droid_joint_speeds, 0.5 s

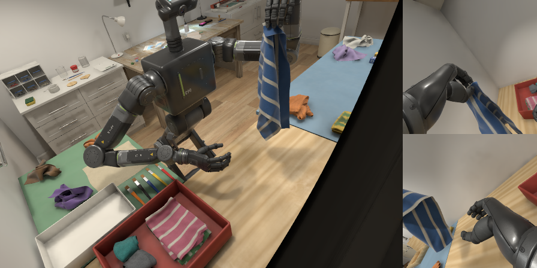R joints -18 54 -13 134 -18 -9 149, 371 -147 996, 33 94 -6, 94 -34 -1, 46, tips 15 17 125, 21 77 125, 4 78 125, -12 78 122, -27 80 109. L joints 85 26 -20 98 93 -75 0, 434 53 1391, 25 -66 -71, -25 66 -71, 0, tips 16 -46 121, 21 -59 125, 4 -58 125, -12 -53 122, -27 -55 109. Torso joints 310. Base. Camera 841 -563 1619, -63 44 -64, 68 72 -17

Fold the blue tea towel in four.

[0.38, -0.03, -0.33, -0.24, 0.08, 0.24, -0.01, 0.52, 0.000, 0.000, 0.000, 0.000, 0.000, 0.000, 0.000, 0.000, 0.000, 0.000, 0.000, 0.000, 0.000, 0.000, 0.000, 0.04, -0.13, 0.06, -0.33, 0.32, -0.17, -0.39, 1.00, 0.000, 0.000, 0.000, 0.000, 0.000, 0.000, 0.000, 0.000, 0.000, 0.000, 0.000, 0.000, 0.000, 0.000, 0.000, 0.000, 0.000, 0.000, 0.000]
